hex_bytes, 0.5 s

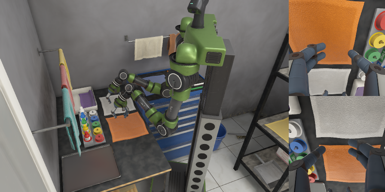R -229 982 1323, -6 100 -1, 93 6 37, 50, tips 0 -34 146, 12 33 147, -12 33 147. L -168 983 1148, -7 100 -1, -96 -7 -28, 49, tips 0 34 146, 12 -33 147, -12 -33 147. Base. Camera 1104, 0 58 82, 100 0 0

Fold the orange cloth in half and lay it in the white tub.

4FF92F9CC7797FC76D9A1800800800800800800800800800AE767D9C488E8067999BA800800800800800800800800800800800800
